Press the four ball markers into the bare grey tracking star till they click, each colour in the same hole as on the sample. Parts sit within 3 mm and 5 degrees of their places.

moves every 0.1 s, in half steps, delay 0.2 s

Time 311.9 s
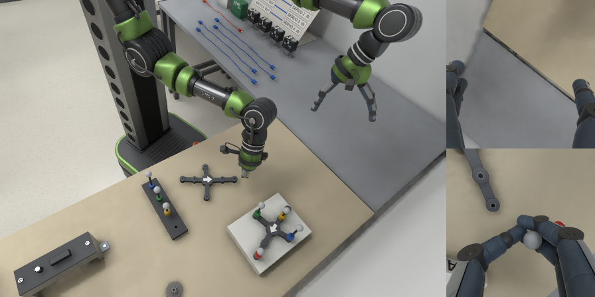C554 R534672358503596529508470595000t500492644i512508645m488508645e460606403 L595621374521595475414530541126t500575645i512426647m488426647e543561448

hold
Rt500499500
hold
Ri500500501
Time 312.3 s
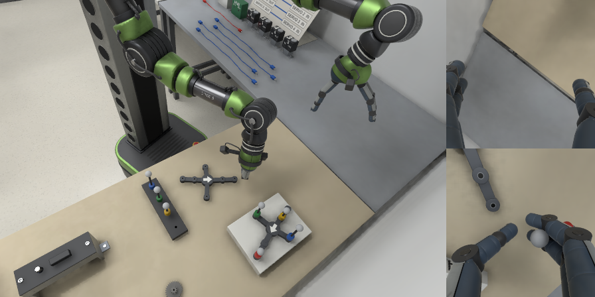C554 R534672358503596529508470595011t500488646i512515647m488515647e460606403 L595621374521595475414530541126t500575645i512426647m488426647e543561448

Ri500499500m500499500
Ri500498500m500498500
Ri500497499
Rm500498499
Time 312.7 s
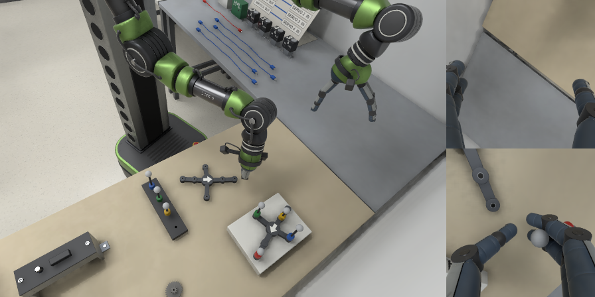C554 R534672358503596529508470595011t500487646i512515648m488515647e460606403 L595621374521595475414530541126t500575645i512426647m488426647e543561448

Ri500498499m500498499
L497498503
R499498502502500501500i500498500m500499500 L485512500495498502500
R499498502506500501500m500499500 L469532495490496509500
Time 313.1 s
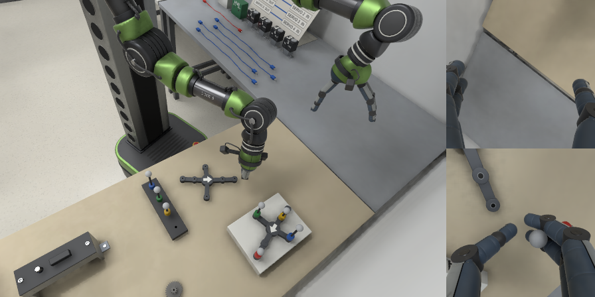C554 R534672358503596529508470595008t500487646i512513647m488512646e460606403 L595621374521595475414530541126t500575645i512426647m488426647e543561448

R497498501509500499500m500499500 L447556490483494514500
R497498501512500498500 L429572487476492520500
R498498499512500498500 L414582487472490525500
R500498500512500498500 L405584492468488528500
